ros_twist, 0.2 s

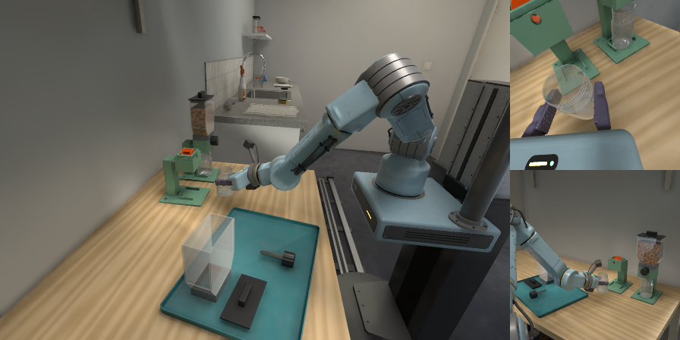R 629 122 922, 86 -39 -33, -42 -91 -3, 53. Camera 483 841 1291, 9 -90 -43, -99 -11 4

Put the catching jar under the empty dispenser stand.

twist: {linear: {x: 0.110, y: -0.040, z: -0.036}, angular: {x: -0.01, y: -0.02, z: 0.25}}
gripper: {position: 0.051}
